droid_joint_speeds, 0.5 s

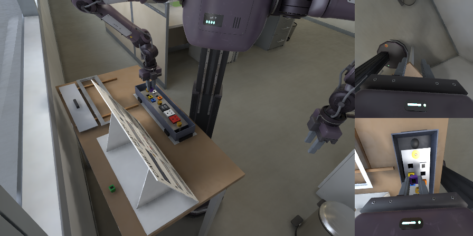R joints 4 80 -123 121 37 -36 29, -51 -309 107, -1 1 -100, -69 73 1, 21. L joints 104 83 -124 118 -71 -8 34, 349 367 264, 0 0 -100, 100 0 0, 38. Torso joints 940. Base. Camera 919 -41 830, -72 -8 -69, -17 98 6

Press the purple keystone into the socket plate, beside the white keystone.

[-0.09, -0.30, 0.02, -0.18, 0.11, -0.13, 0.02, 1.00, 0.00, -0.01, 0.00, -0.01, 0.00, 0.00, 0.00, 0.66, 0.000, 0.000, 0.000, 0.000]
